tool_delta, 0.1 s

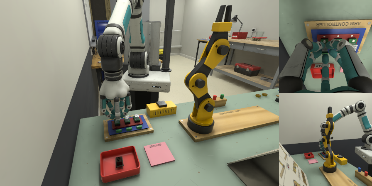R -90 315 457, 0 100 0, 76 0 -65, 21, tips 0 -17 146, 16 -6 146, 10 14 146, -13 17 146, -17 -5 146. Base. Camera 1188, 0 44 90, 100 1 0

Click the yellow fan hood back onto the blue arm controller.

R528509479500500509501t500499500i501500501m501501501r501499501l500500501 B500500500
